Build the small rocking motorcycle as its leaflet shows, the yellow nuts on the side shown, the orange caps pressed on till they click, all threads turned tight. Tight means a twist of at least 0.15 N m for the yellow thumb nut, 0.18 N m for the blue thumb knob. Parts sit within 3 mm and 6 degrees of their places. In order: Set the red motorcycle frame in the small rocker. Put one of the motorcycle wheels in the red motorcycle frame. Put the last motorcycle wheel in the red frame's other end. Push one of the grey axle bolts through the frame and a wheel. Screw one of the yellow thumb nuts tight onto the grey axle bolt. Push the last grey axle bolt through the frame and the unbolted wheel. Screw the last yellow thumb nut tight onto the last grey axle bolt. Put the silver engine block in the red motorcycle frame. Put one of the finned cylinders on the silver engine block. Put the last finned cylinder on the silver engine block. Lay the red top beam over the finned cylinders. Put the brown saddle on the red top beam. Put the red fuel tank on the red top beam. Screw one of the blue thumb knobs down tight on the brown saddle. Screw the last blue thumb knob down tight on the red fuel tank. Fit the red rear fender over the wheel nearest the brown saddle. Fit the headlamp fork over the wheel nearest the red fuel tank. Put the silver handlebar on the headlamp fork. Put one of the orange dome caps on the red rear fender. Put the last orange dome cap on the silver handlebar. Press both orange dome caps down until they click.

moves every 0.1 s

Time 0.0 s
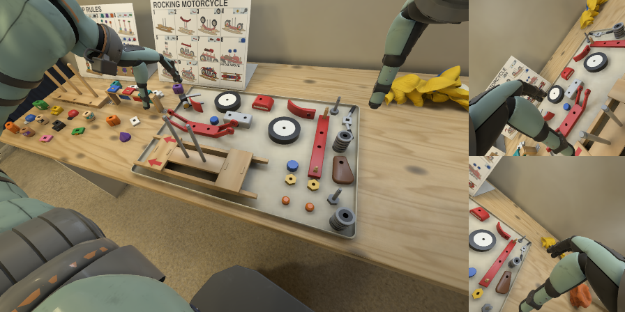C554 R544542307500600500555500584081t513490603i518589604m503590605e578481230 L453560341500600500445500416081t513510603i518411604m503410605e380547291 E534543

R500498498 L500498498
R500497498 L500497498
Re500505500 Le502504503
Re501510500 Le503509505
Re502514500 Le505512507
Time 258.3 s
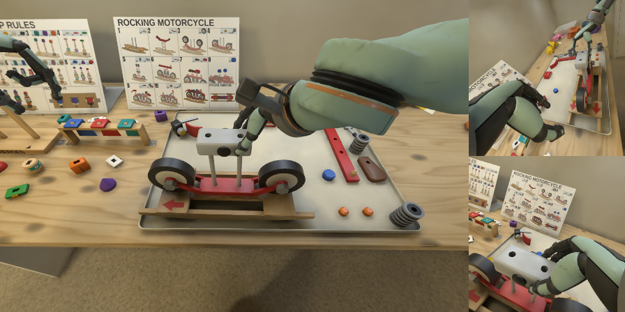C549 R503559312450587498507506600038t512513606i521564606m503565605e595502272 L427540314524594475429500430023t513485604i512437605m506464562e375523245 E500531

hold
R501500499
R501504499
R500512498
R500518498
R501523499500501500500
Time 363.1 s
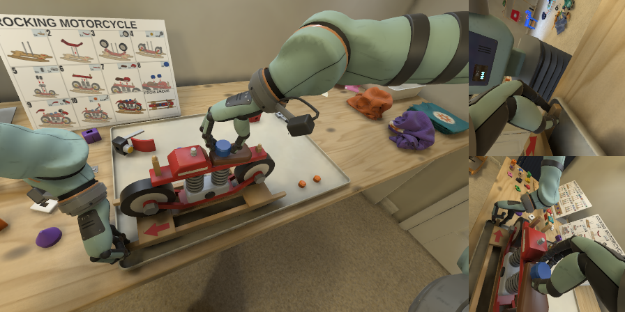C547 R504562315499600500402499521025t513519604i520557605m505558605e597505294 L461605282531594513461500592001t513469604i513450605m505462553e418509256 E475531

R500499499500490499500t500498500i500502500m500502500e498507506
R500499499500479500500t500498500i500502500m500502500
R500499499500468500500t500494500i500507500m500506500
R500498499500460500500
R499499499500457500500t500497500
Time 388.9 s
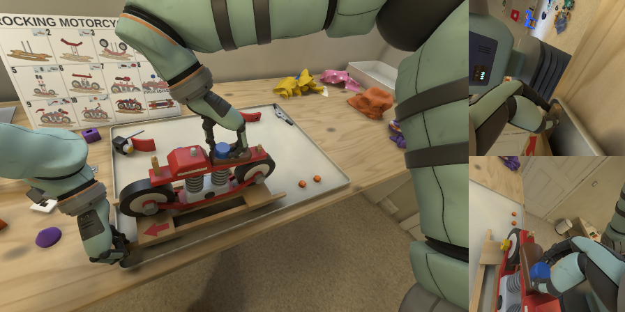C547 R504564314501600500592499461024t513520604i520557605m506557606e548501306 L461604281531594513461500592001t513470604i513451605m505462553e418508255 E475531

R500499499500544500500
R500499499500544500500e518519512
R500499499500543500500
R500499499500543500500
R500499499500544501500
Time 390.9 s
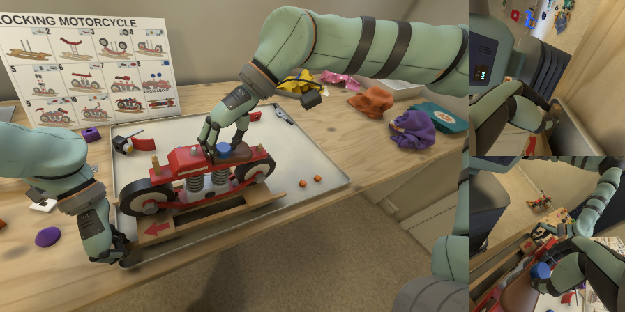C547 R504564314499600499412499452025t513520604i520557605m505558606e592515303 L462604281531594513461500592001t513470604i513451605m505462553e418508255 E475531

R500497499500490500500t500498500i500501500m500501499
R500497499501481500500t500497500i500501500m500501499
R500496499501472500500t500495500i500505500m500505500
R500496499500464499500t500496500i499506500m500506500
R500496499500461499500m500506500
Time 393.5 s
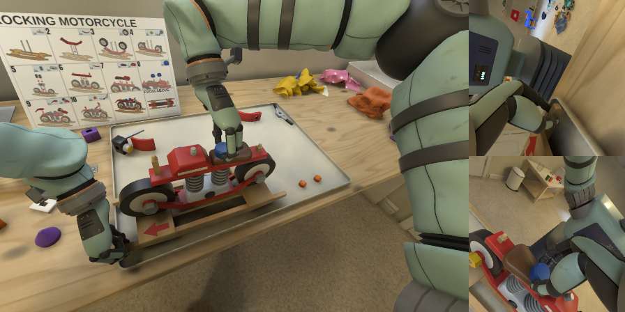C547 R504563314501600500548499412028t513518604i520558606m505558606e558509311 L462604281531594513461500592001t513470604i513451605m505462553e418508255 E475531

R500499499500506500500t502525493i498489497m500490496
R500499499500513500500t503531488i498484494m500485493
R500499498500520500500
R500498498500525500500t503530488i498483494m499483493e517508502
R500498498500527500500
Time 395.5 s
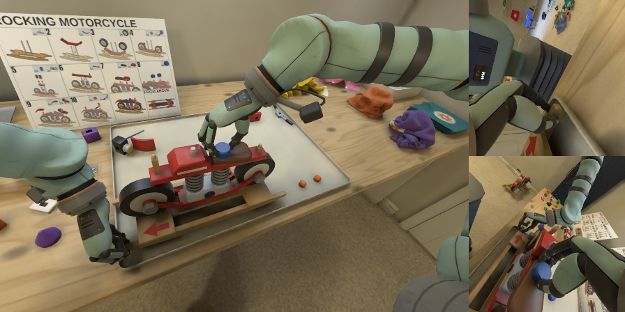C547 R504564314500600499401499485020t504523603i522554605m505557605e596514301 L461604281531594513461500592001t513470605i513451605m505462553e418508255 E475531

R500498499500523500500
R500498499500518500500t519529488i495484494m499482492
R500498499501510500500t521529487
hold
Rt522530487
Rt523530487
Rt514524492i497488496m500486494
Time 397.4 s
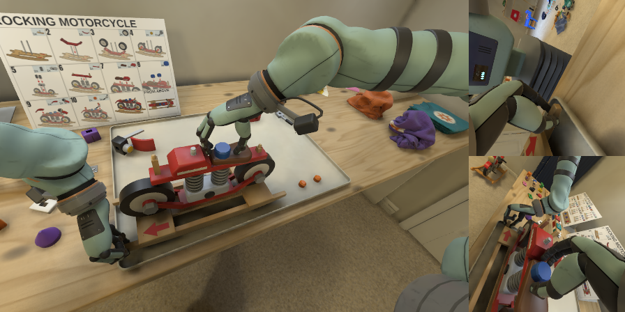C547 R504564314499600500400499505038t512514604i520565605m505565605e599513298 L461604281531594513461500592001t513470605i514451605m505462553e418508255 E475531

hold
hold
Rt500498500i500502500m500502500 L500493498
Rt500498500 L500485498
R500498498 L500473498
R499499497500500499500 L499461498e501479486
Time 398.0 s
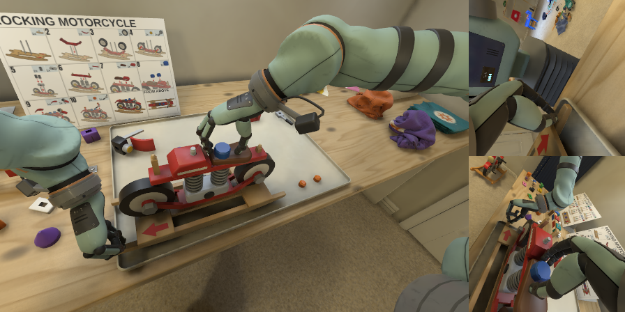C547 R504564314499600499400499505040t512513604i520565605m505566605e599513298 L461596281531594513461500592000t514465603i514457603m505462553e418504252 E475531

R499498498i500504500 L498453498i501509497e502475482
R500496499i500501500 L499451499e501477481
R500490499 L500455500t499503502i499494503m500501509e501482483
R500490499 L500473500t499500502i500499502e501491491
Lt499499501e500499499
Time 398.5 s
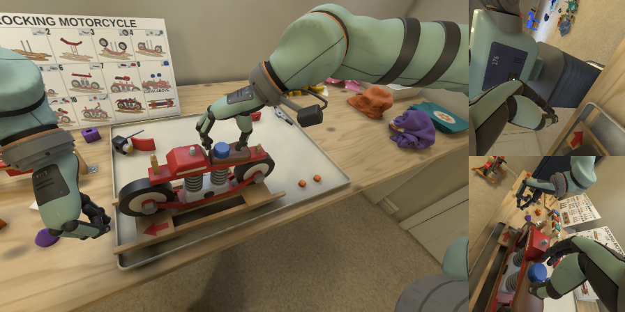C547 R504561314500600500400500505042t512512604i520567605m505566605e599513298 L461576281531594514461500592000t513466605i514454606m505464561e418492243 E475531

L500498499500500499500t500497500i501504500m500500503
Lt500495499i500504499
Lt501491497i501509497m500500499
R500496498 L500496499t501494498i501505498
R500493499 L500494499t500505499i500496499m500500499
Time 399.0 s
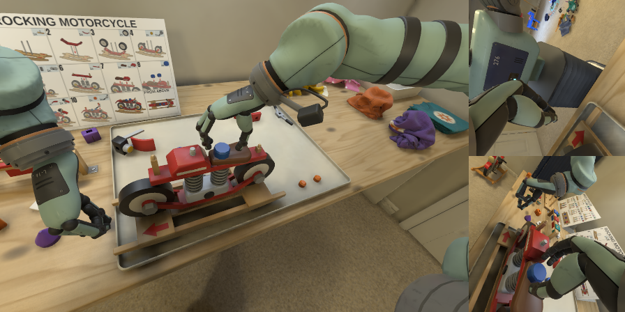C547 R504561314500600499400500505042t512512604i520567605m505566605e599513298 L462575281532594514461500592000t513464605i514455606m505463561e418492243 E475531

R500487499 L499492498t500514500i499488500m500500501
R499481498 L499490498t500516500i499486500
R499478498 L500491499
R500478499 L500492499
R500482499 L500494499
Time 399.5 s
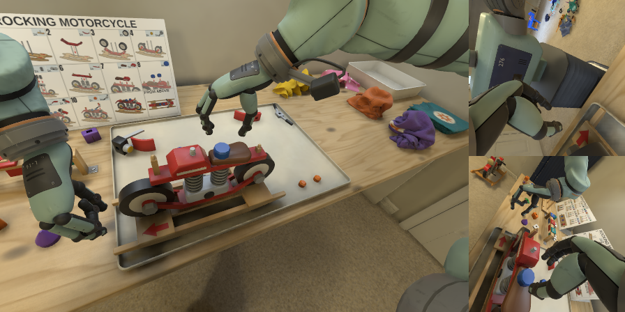C547 R504551315500600499400500505042t512512604i520567605m505566605e599511297 L461571281532594514461500592015t513480604i513441605m505463562e418491241 E475531

R499487499
R499493499
hold
hold
hold
B506500500
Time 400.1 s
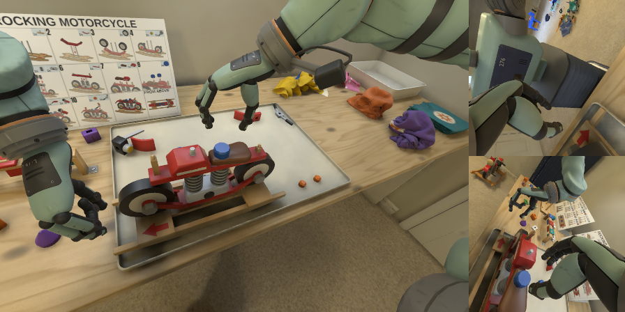C547 R504549315500600499400500505042t512512604i520567605m505566605e598510297 L461571281532594514461500592016t513480604i513441605m505463562e418491241 E475531

B518500500
L498500501 B531500500
B538500500
R498501503 B538499500
B529499499
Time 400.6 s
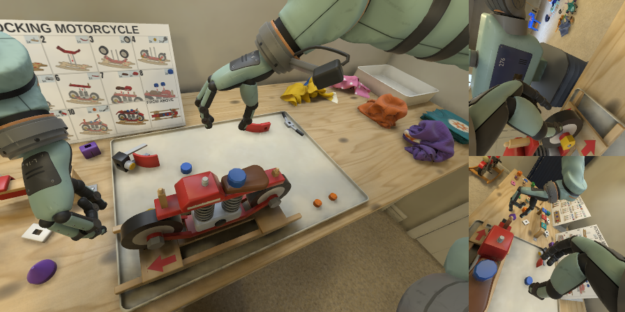C547 R504549314500600499400500505042t512512604i520567605m505566605e599510294 L462572281532594513461501592016t513480604i513441605m505463562e420491238 E475531

B515500499
hold
hold
hold
hold
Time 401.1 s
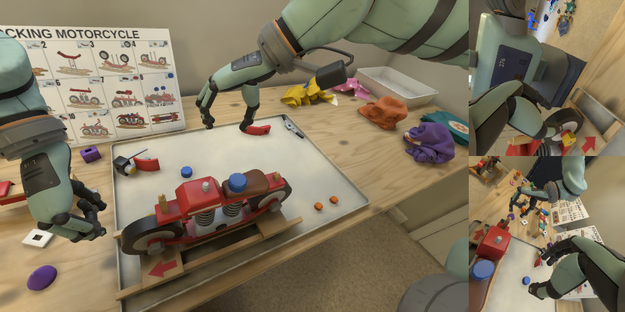C546 R504548314499600500400499505042t512512604i520567605m505566605e598510298 L461571281532594514461499592016t513480604i513441605m505463562e418491242 E475531

hold
hold
hold
hold
hold
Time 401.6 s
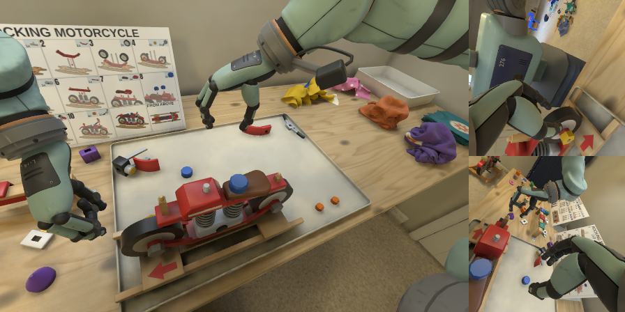C547 R504549314500600500400500505042t512512604i520567605m505566605e598510297 L461571281532594514461500592016t513480604i513441605m505463562e418491241 E475531

R497504501500497500500t500498500i500501500m500502500 L499492500
R494510504500493500500 L500482500500499499500
R490519507500487500500 L503469501498496496500e493499493
R486528510501482500500 L506458503496493492500e487502492
R483534512501478500500 L510454505494488488500e490501493
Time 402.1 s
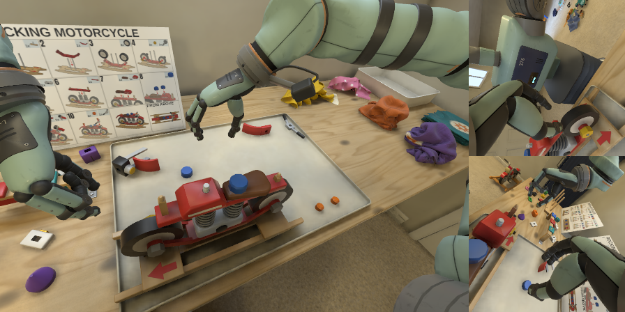C547 R499560319500600500402500482045t512511604i520568605m505568605e592512302 L464556283538592513453507588016t513480604i513441605m505464562e415490237 E475531

R481538514500475500500 L513453507491484484500e493501494
R481540515500474500500 L515453509490482481500e490504495
R481540515501474501500 L516453510490481480500e488505495
R481540515501475501500 L515452509490481479500e489504494
R481540514501475500500 L513451507490482479500
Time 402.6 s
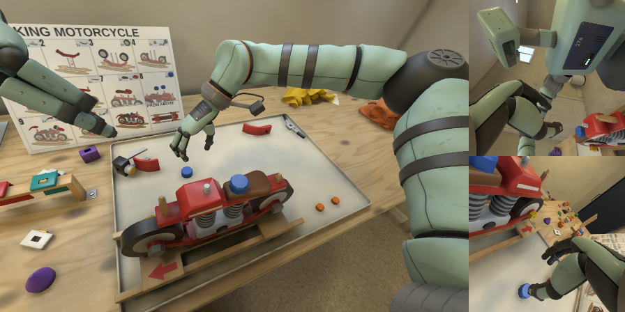C547 R489583328500600499422499437045t512511604i520568605m505568605e573524315 L473530288563576515435542564016t513480604i513441605m505464562e410489231 E475531

R482536513501476500500 L508449507490485478500
R485530511501480500500 L502447508489488477500
R490521508502486500500 L495445508489490476500e488509498
R494512504502491501500 L491444507489492475500e489509499
R498505501 L490443506489493474500e490509500
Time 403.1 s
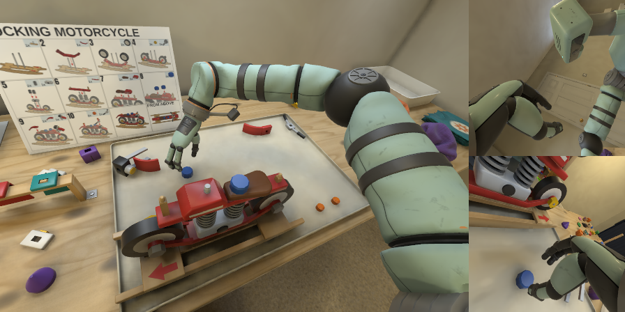C547 R483596333500600500444499417045t512511604i520568605m505568605e555534319 L472499293587547517451578539016t513480604i513441605m505463562e404492227 E475531

R500500500501499500500 L490443506489494474500
L488444506490494475500
L485445506490495475500
L478448504490498474500
L471452501492501473500e493509501
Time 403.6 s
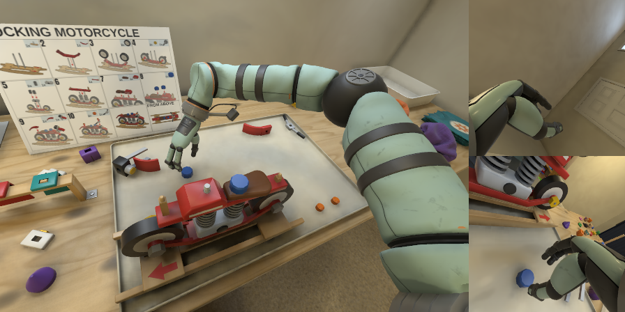C547 R482596333500600500444500417045t512511604i520568605m505568605e555534319 L465471296598511518486597521016t513480604i513441605m505463562e399496226 E475531

L465455499493503473500
L462457497493504473500
L461458497493505472500
L461458497493505472500
L460460496494506473500
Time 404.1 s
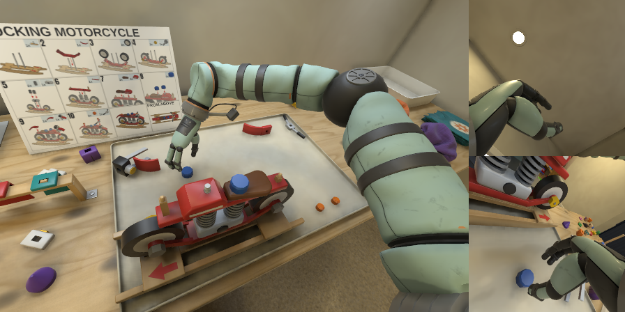C547 R482596333500600500444500417045t512511604i520568605m505568605e555534319 L441444295591460511540591505016t513480604i513441605m505463562e395500225 E475531

L458465496495507473500e498505503
L455473495496508472500e497507504
L452481494498509472500e495510505
L449487494500511472500
L448491493501512472500
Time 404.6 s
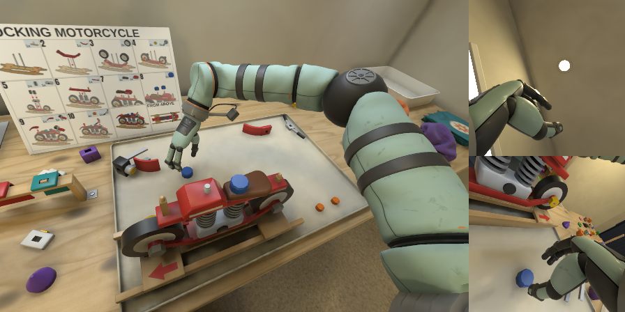C547 R482596333500600500444500417045t512511604i520568605m505568605e555534319 L417432292565424501576564491016t513480604i513441605m505463562e393505225 E475531

L448493492501512472500
L448493492501512472500
L450496493501512473500e498505502
L452501493502512473500
L456510494504512473500
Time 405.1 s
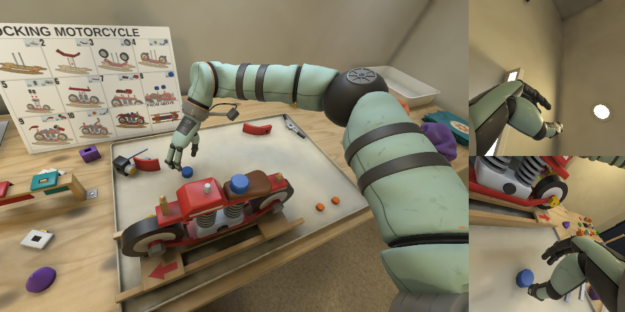C547 R482596333500600500444500417045t512511604i520568605m505568605e555534319 L387429288518402489594521472016t513480604i513441605m505463562e390509225 E475531

L459519496506511473500
L460525497507511473500
L462528498507511473500
L463528497507511473500
L463528497508511473500e497510502
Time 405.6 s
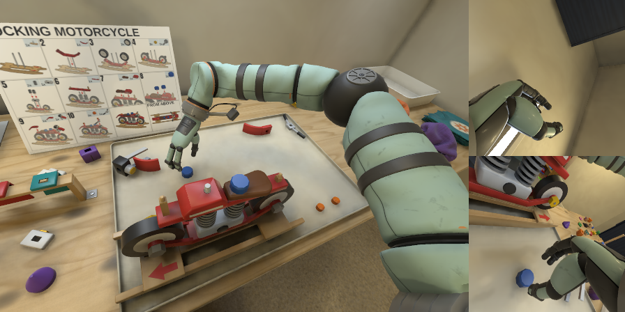C547 R482596333500600500444500417045t512511604i520568605m505568605e555534319 L360445286461410478583476450016t513480604i513441605m505463562e387516227 E475531

L466530497508511473500e497508501
L471531497508510473500
L479536499509508473500
L486540500509507473500
R501499499 L491542500509506473500
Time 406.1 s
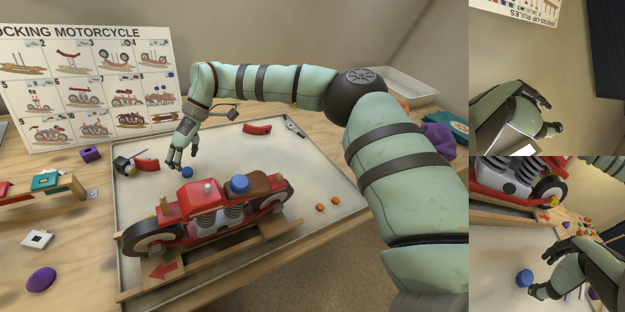C547 R482596333500600500444500417045t512511604i520568605m505568605e555534319 L346468286419446477554450432016t513480604i513441605m505463562e385522227 E475531

L494543500509505473500
L495544500509505472500e499515507
L495543500509505472500e498514502
L497542499509504473500
L500542499509504473500
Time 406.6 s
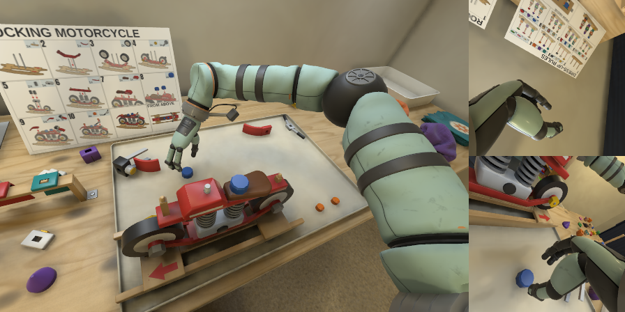C547 R482596333500600500444500417045t512511604i520568605m505568605e555534319 L342492287402492480521443420016t513480604i513441605m505463562e383532229 E475531

L508540499508502472500
L516537498507501471500
L522534497506500471500e500509502
L525533497506499471500e494497487
L525534496506499471500e490492475
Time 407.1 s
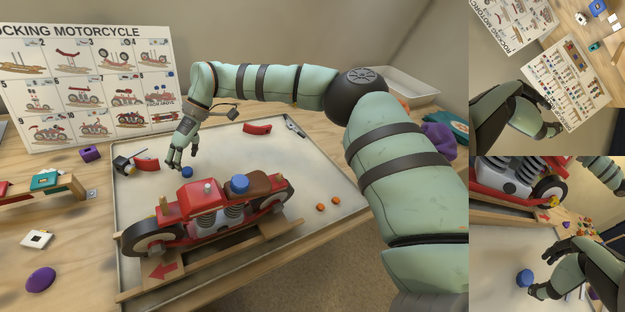C547 R483596333500600500444500417045t512511604i520568605m505568605e555534319 L351515286412545485491452413016t513480604i513441605m505463562e382537227 E475531

L524534494505499470500e491496476
L525532494505499470500
L526529495505499470500
L528521494504499470500
L531513492502499470500
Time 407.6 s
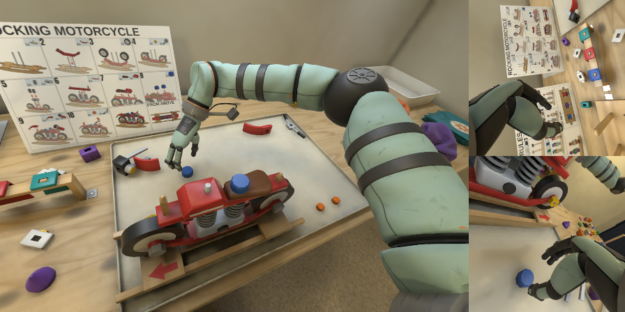C547 R483596333500600500444500417045t512511604i520568605m505568605e555534319 L366534284449586489471471409016t513480604i513441605m505463562e377537215 E475531

L533508491500498470500
L534505490500497470500
L534505490500497470500
L533505491500498471500e497512490
L531505491500498472500e497518494
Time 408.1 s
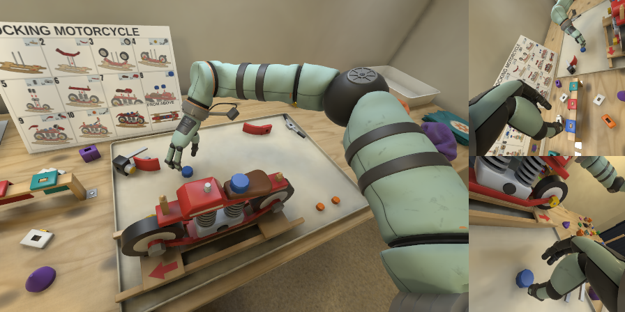C547 R483596333500600500444500417045t512511604i520568605m505568605e555534319 L386539279502599488463490407016t513480604i513441605m505463562e376538207 E475531

L528505492499498475500e498519494
L522503494499499481500
L514501496500499488500
L507500498
L503499499500500498500
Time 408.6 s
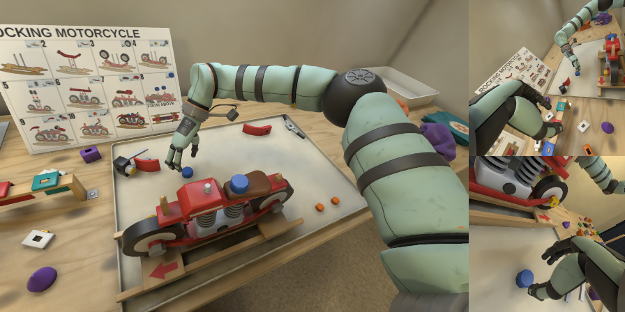C547 R482596333500600500444500417045t512511604i520568605m505568605e555535319 L397541276532594488464500407016t513480604i513441605m505463562e375545203 E475531

hold
hold
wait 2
R502499499
R503499499 L502499500
hold
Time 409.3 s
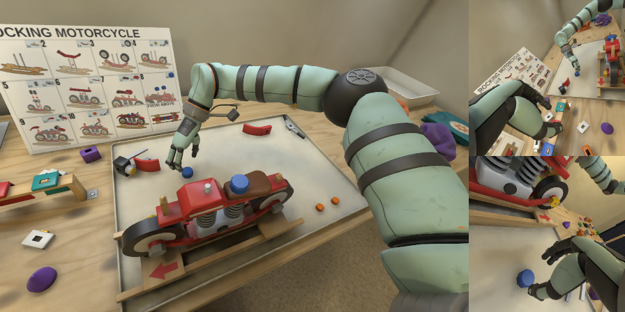C547 R483597333500600500444500417045t512511604i520568605m505568605e555535319 L397541276532594488464500407016t513480604i513441605m505463562e375545203 E475531

hold
L502498499
hold
R501501499500499500500
R501505499500498500500
R501510500500497500500
R501515500500496500500
